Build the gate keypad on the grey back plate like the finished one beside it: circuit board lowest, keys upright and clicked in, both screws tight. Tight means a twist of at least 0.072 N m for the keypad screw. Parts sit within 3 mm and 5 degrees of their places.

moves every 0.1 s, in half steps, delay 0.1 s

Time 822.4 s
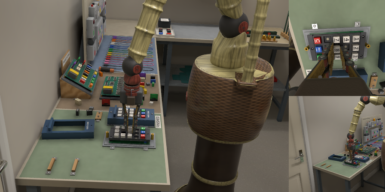C526 R495679546500600500400500501017e534514568

R504508502
R503500500
hold
hold
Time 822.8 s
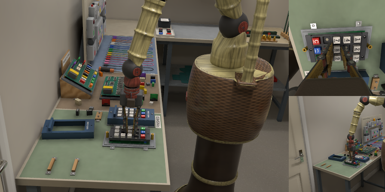C526 R495681546500600500400500501024e533516567

hold
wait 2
R499476506501500502503
R493458515
R469458542500504500500
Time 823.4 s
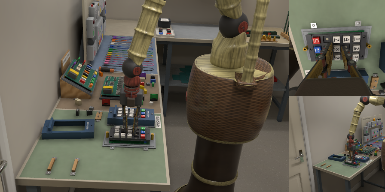C526 R495679546500600500400500501024e534515568

R448478575500506500500
R427492597500508500500
R419496603500510500500
R418496606502510499500
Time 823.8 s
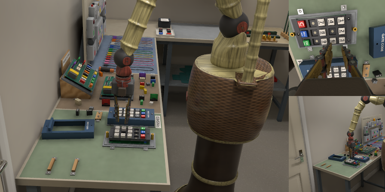C526 R483675561500600500400500505027e531513577

R421498606503510500500
R421496606501510502500
R420496604501510502500
R420496604501510502500
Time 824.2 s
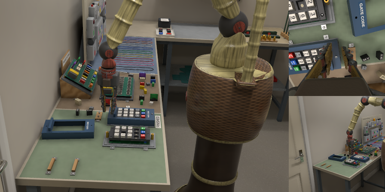C526 R467675581501600499401501512027e522516590

R422496603501510502500
R428496596501510502500
R436498586503508500500
R452506567503506500500
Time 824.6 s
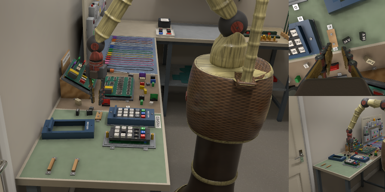C526 R451675600501600499402501519027e516521603

R463516548
R481524526501502502500
R494526512
R501516504
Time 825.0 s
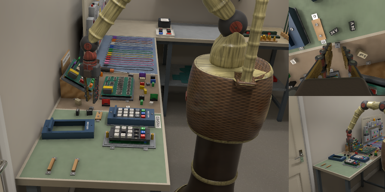C526 R444679609501600500402501521027e511528608

R504504502
hold
R503496500
hold
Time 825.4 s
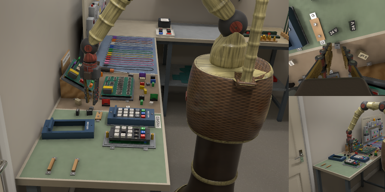C526 R444680609501600500402501521027e510529608

R501504502501502502500
R503516500500504503500
R503526500498504501500
R504530502
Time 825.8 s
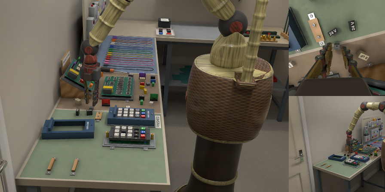C526 R444683609500600500403500523027e510530608

R502526503500502500484
R503518500
R501508502
R503502500
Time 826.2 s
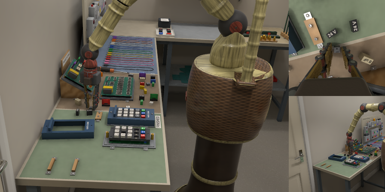C526 R444688609500600500403500524027e508535608

hold
hold
hold
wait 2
R504476502500500500490
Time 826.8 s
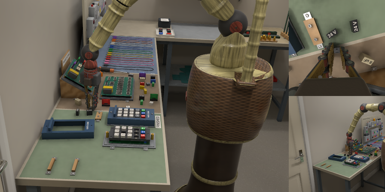C526 R444689609500600500403500524017e508535608

R504452502
R503424498
R512416489500506500500
R537436459500524500500
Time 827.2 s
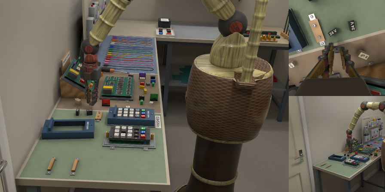C526 R444679608500600500403500524017e511529608

R562466428499540498500
R580492406499550498500
R579496401499552498500
R582498402499554498500
